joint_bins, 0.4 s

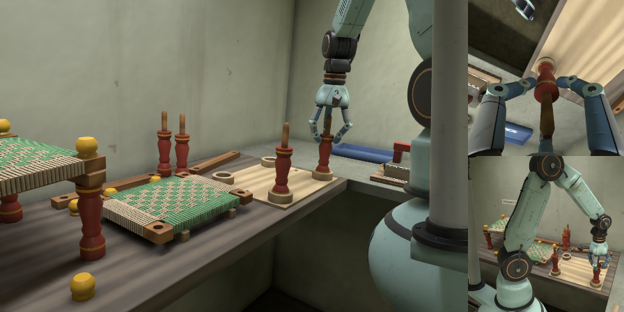R joints 32 13 121 8 37 -46, 327 -208 132, 2 0 -100, 99 14 2, 39, tips 0 -27 146, 24 14 146, -25 14 146. Torso joints 252. Base. Camera -198 674 322, 69 -68 -25, -69 -72 5

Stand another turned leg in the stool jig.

128 128 128 128 128 128 101 128 123 128 132 131 128 124 131 128 128 128 128 128
